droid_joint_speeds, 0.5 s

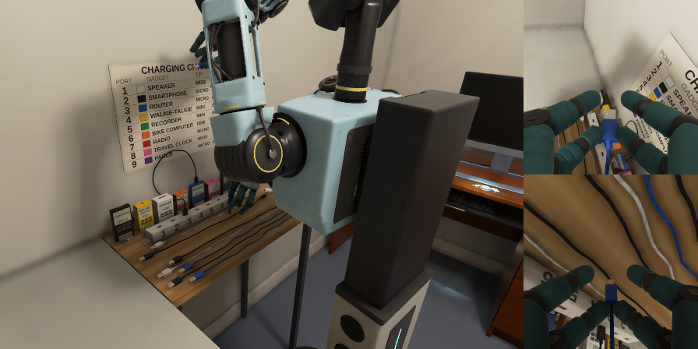R joints 95 25 -117 117 66 -46 -51, 385 30 61, 18 37 -91, -89 45 0, 27, tips 19 -22 131, 19 22 131, -19 10 130, -19 -8 130. L joints 161 0 -122 84 120 -115 -137, 409 122 504, 28 74 -62, 96 -19 21, 17, tips 19 16 131, 19 -17 131, -19 -15 131, -19 12 130. Torso joints 692. Base. Camera -322 557 579, 68 -60 -42, -65 -76 5

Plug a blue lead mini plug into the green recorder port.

[0.00, 0.00, 0.00, 0.00, 0.00, 0.00, 0.00, 0.75, 0.000, 0.000, 0.000, 0.000, 0.000, 0.000, 0.000, -0.020, -0.011, 0.000, 0.022, -0.011, 0.00, 0.00, 0.00, 0.00, 0.00, 0.00, 0.00, 0.85, 0.000, 0.000, 0.000, 0.000, 0.000, 0.000, 0.000, 0.000, 0.000, 0.000, 0.000, 0.000, 0.000, 0.000, 0.000, 0.000]
